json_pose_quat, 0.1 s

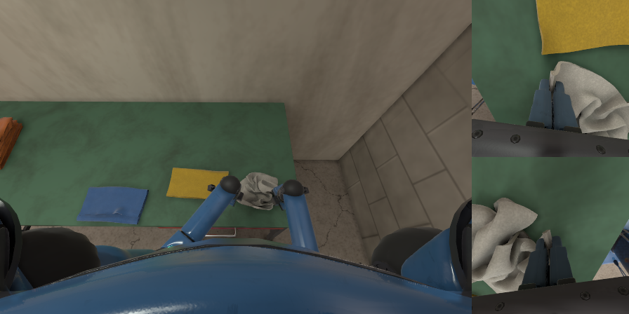R 356 -192 880, 11 5 -99, -91 -41 -12, 8. L 372 10 879, 11 -4 -99, 92 -36 12, 6. Base. Head 0 60. Camera 96 0 1749, 50 0 -87, 0 -100 0
{"right": {"position": [0.356, -0.192, 0.880], "rotation": [0.049, -0.839, 0.541, -0.032], "gripper": 0.008}, "left": {"position": [0.372, 0.010, 0.879], "rotation": [0.048, 0.825, 0.562, 0.033], "gripper": 0.006}, "base": [0.000, 0.000, 0.000], "head": [-0.001, 1.051]}

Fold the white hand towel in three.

{"right": {"position": [0.365, -0.199, 0.906], "rotation": [0.067, -0.814, 0.574, -0.052], "gripper": 0.007}, "left": {"position": [0.378, 0.009, 0.907], "rotation": [0.066, 0.805, 0.588, 0.054], "gripper": 0.007}}
